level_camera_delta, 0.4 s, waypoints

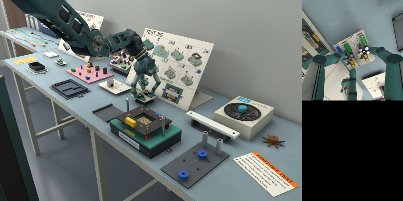R -31 517 1083, 0 100 0, -97 0 26, 67, tips 0 -31 152, 49 28 152, -33 19 153. Base. Camera 567, 0 46 89, 100 1 0

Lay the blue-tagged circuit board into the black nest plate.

R501433443500500500485t500505498i494496500m506496498 B500500500
